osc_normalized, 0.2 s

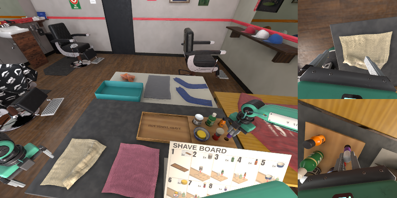R 428 -567 99, 0 0 -100, -97 -23 0, 20. L 388 440 138, 0 -1 -100, 85 -53 0, 110. Base. Head -9 41. Camera 136 -15 696, 74 -12 -66, -16 -99 0

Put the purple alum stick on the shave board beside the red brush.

[-0.001, -0.005, -0.078, 0.003, 0.007, -0.001, 1.00, 0.000, 0.000, 0.000, 0.000, 0.000, 0.000, -1.00, 0.000, 0.000, 0.000, 0.000, 0.000]
